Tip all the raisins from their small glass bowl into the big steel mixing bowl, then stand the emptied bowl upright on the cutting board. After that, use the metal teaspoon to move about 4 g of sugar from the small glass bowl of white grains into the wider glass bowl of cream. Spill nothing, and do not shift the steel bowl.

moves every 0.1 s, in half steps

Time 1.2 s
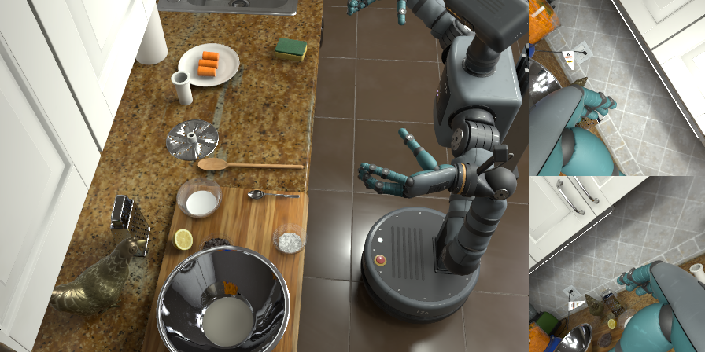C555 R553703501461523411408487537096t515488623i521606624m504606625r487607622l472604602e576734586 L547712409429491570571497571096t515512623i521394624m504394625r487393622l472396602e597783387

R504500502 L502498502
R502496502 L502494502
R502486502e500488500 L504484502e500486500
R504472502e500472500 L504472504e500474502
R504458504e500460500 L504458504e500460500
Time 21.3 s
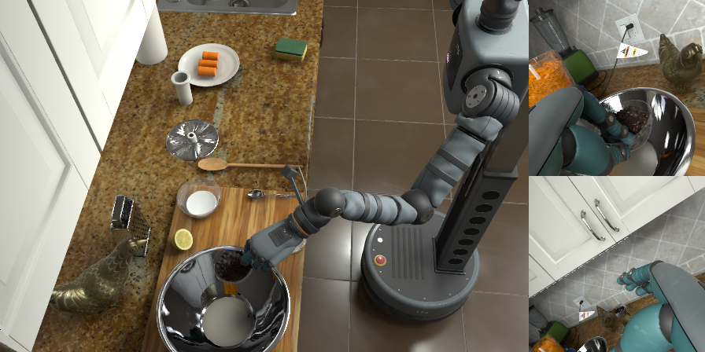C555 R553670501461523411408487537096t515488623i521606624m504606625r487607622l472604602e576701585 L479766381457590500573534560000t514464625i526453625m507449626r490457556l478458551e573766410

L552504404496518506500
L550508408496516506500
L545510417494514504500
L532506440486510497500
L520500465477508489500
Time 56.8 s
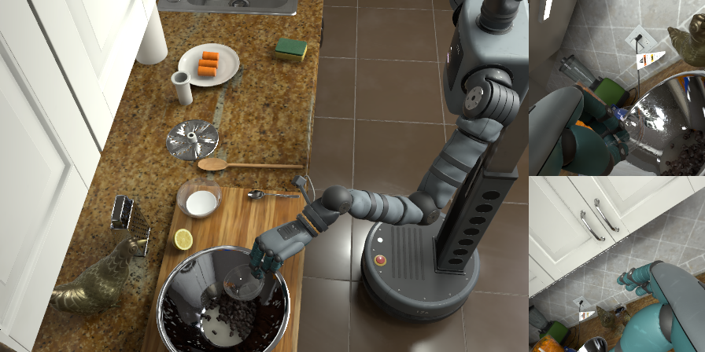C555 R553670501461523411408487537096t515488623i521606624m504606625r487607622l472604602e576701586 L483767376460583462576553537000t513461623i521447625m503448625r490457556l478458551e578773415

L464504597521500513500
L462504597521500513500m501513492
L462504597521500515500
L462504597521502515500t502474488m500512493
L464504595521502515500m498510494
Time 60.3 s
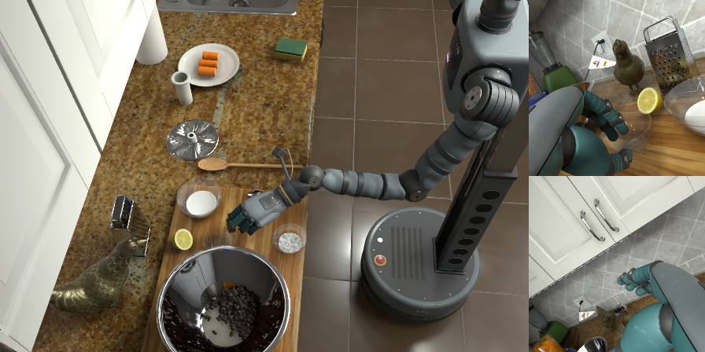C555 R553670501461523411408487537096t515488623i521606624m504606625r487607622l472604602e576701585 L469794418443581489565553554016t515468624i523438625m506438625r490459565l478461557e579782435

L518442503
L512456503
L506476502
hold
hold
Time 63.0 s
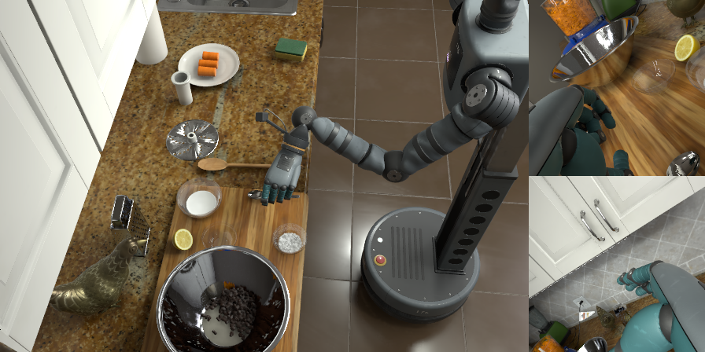C555 R553670501461523411408487537096t515488623i521606624m504606625r487607622l472604602e576701585 L488793435477595480532527591016t517474606i517431608m506456574r490459566l478461559e568776447

L532514530511468485500t500501500i500501500
L534514530509468483500t499503499i501506498m500500499r500500499l501500500
L532512528509470485500t499503500i500502500m499500500r500501500l501500501
L526510522507474487500t500498500i500501500m499500500
L519508515505482492500t501494498i501504498m500500499r500500499l500500499
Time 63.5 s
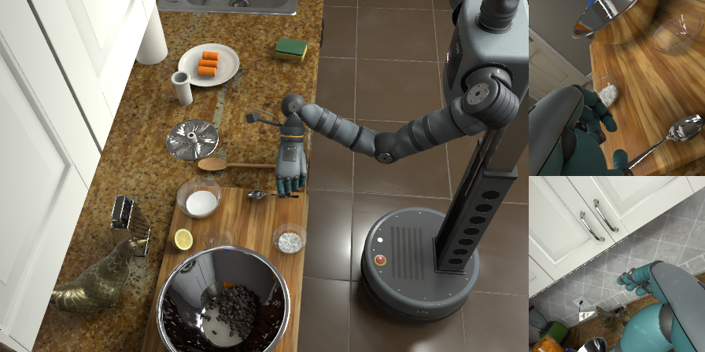C555 R553670502461523411408487537096t515488623i521606624m504606625r487607622l472604602e576701585 L498797444497599486504515599012t517473607i518435607m506457574r490460566l479461560e563771458

L510504505504492496500t501498500i500501500m501500500r500500501l500501500e495492516
Lt500498499i500502499r499500500
Lt501495499i501505499m500500498r500500498l500500498
Lt500500501i500499501m500500501r500499500l500499500
Lr500500501l500500501
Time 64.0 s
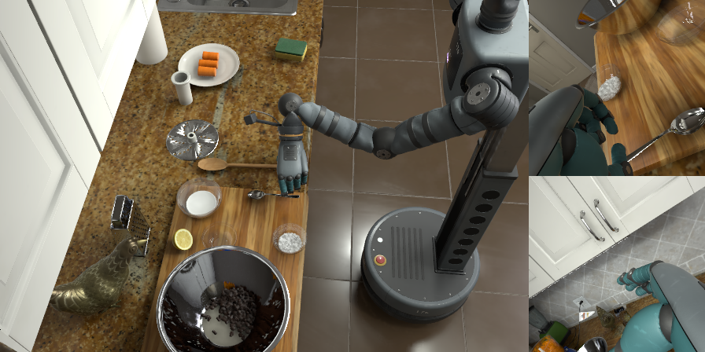C555 R553670502461523411408487537096t515488623i521606624m504606625r487607622l472604602e576701585 L499798445500599487501513599004t518467605i519440606m506457573r490460564l479461558e563770460

hold
L502498496
hold
hold
hold
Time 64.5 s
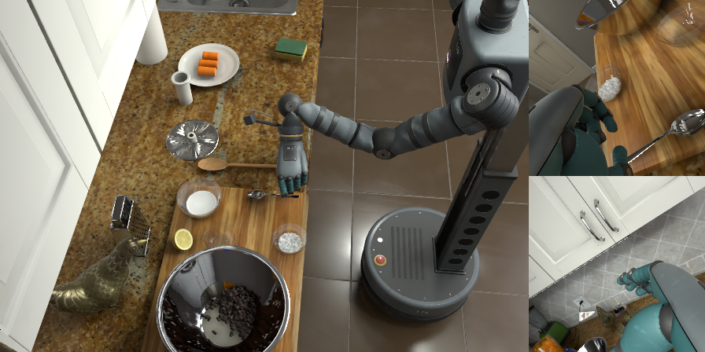C555 R553670502461523411408487537096t515488623i521606624m504606625r487607622l472604602e576701585 L499798445500599487501513599008t518470607i518436608m507457574r490460566l479461560e563770459

L502514498
L504528496e501504486
L504536496500502500500e501506478
L504536494e501504480
L504530496500502500500
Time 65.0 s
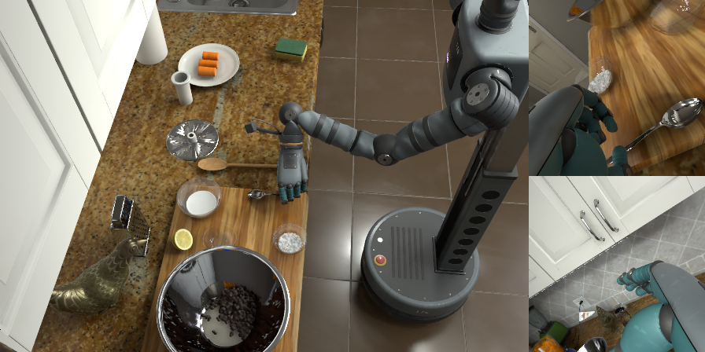C555 R553670502461523411408487537096t515488623i521606624m504606625r487607622l472604602e576701585 L499806444500599487502513599008t518470607i518436608m507457574r490460566l479461560e563772456

L502520498
L502514500
L504512500
L504508500
hold
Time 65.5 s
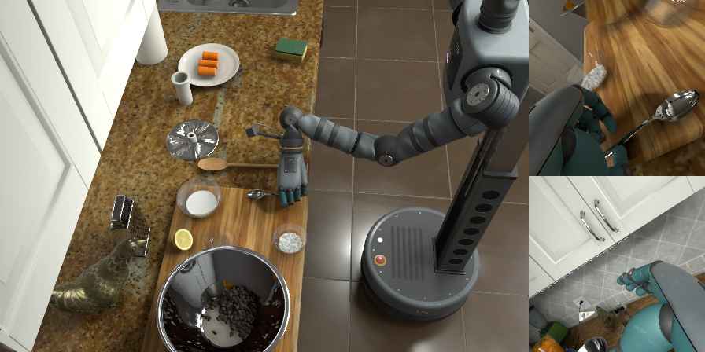C555 R553670502461523411408487537096t515488623i521606624m504606625r487607622l472604602e576701585 L499809444500599487503513599008t518470606i518436608m507457574r490460566l479461560e564772456

hold
hold
hold
Lt500501500
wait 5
L502502498
hold
hold
hold
hold
Lt500501501
Lt500496501i500505500
hold
Li500505500
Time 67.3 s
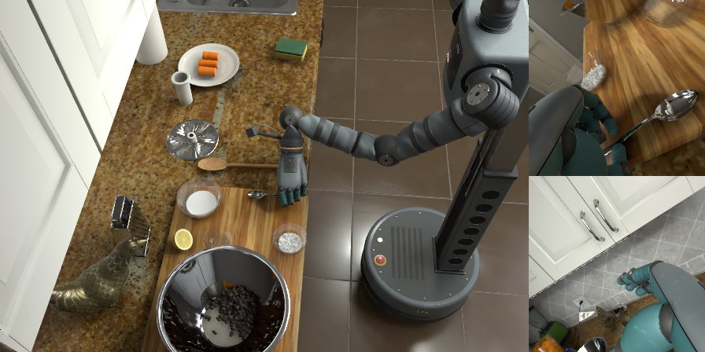C555 R553670502461523411408487537096t515488623i521606624m504606625r487607622l472604602e576701585 L499809444500599487503513599003t517467606i518440608m507457574r490460566l479461560e564772456

Lt500497500i500505500
Li500505500
Lt500498500i501505500
Lt500498500i501505499
Lt500501500i500501499
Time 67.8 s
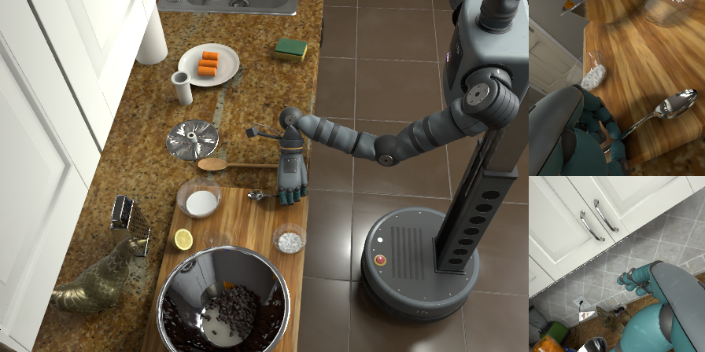C555 R553670502461523411408487537096t515488623i521606624m504606625r487607622l472604602e576701585 L499809444500599487503513599000t517464606i519446608m507457574r490460566l479461560e564772456

Lt500499499i500503498m500500498r500499499l500500498
L502500500t501498498m500500497r500500497l501500497
Lt501497498i501504498m500500497
Lt501497499m500500497r500500497l501499497
Lm500500497r500500497
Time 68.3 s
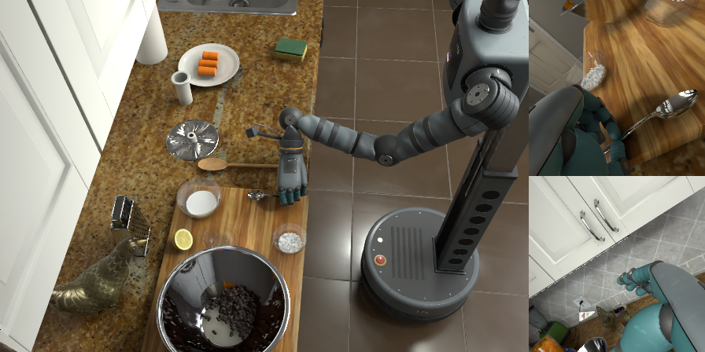C555 R553670502461523411408487537096t515488623i521606624m504606625r487607622l472604602e576701585 L499809444500599487503513599000t518464605i519446607m507457571r490460563l479461556e564772456

Lm500500497
Lt500497499m500500497r500499498l500499498
hold
Lr500500503
Lr499500503
hold
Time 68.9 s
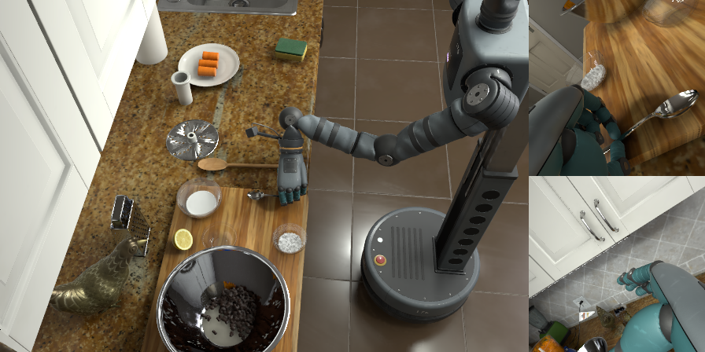C555 R553670502461523411408487537096t515488623i521606624m504606625r487607622l472604602e576701585 L499809444500599487503513599000t518464605i519446607m507457567r490460563l479459554e564772456

Lr499500503
hold
Lr499500503
Lr499500503
Lr499500503
Lr499500503
Lr499500503
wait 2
Lr501500502
Lr501499503
hold
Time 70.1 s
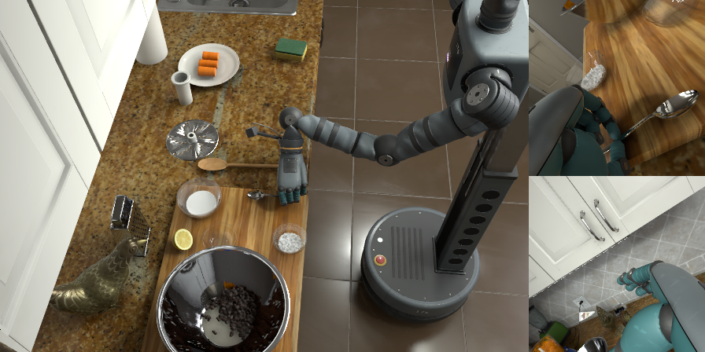C555 R553670502461523411408487537096t515488623i521606624m504606625r487607622l472604602e576701585 L499809444500599487503513599000t518464605i519446607m507457567r489460571l478459554e564772456

Lr500499503
Lr499499503
Lr499499503
Lr499499503
Lr500499503
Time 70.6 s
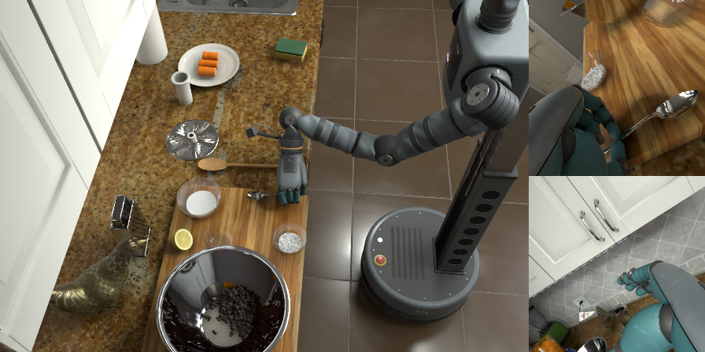C555 R553670502461523411408487537096t515488623i521606624m504606625r487607622l472604602e576701585 L499809444500599487503513599000t518464605i519446607m507457567r488459576l479459554e564772456

Lr500499503
Lr500499503
Lr500499503
hold
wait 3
L504492498
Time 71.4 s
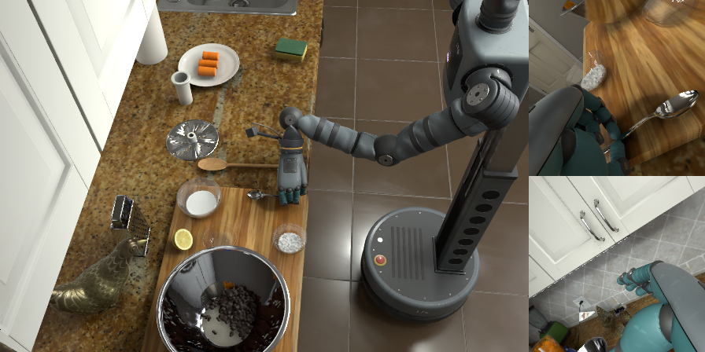C555 R553670502461523411408487537096t515488623i521606624m504606625r487607622l472604602e576701585 L499809444500599487503513599000t518464605i519446607m507457567r488457581l479459554e564772456

L504484498
L502480498
L502478500
L502472500
L502466498
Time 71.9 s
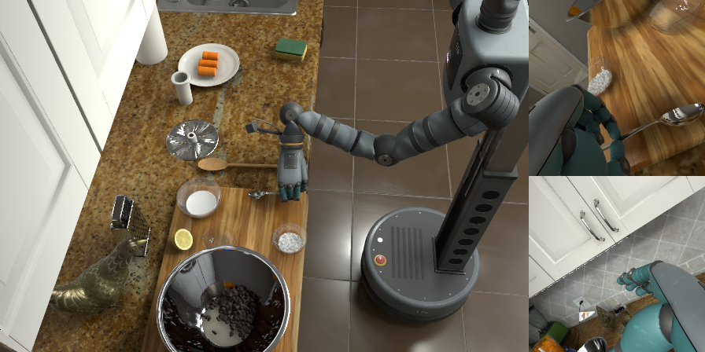C555 R553670502461523411408487537096t515488623i521606624m504606625r487607622l472604602e576701585 L499805444500599487503513599000t518464605i519447608m507457567r488457581l479459554e564772455

L502460498e493490514
L502456498e496490530
L504460500e496488530
L504468500e495490520
L504482500e495492512
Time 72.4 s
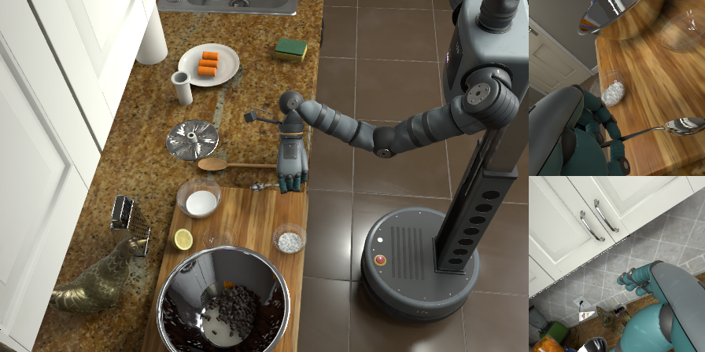C555 R553670502461523411408487537096t515488623i521606624m504606625r487607622l472604602e576701585 L499794444500599487503513599000t518463605i519447608m507457567r488457581l479459554e563770461

hold
hold
L502500498
L502498496500502500500
L505492480500508494500
L507486459499514488500
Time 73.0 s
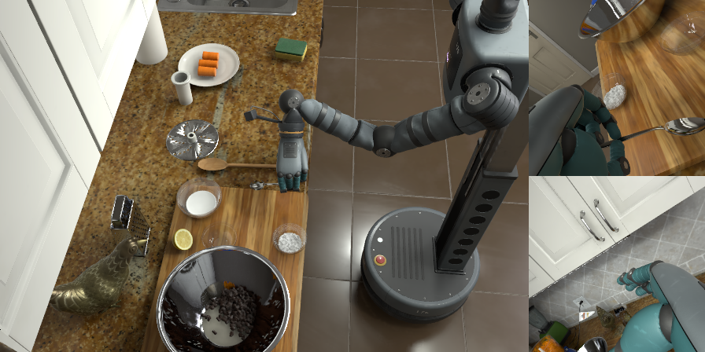C555 R553670502461523411408487537096t515488623i521606624m504606625r487607622l472604602e576701585 L499793444500599487504513599000t518463605i519447608m507457567r488457581l479459554e563770460

L510482443497520482500
L514480435497526480500
L516478433497526480500
L516476433497524480500
L518476435497524480500
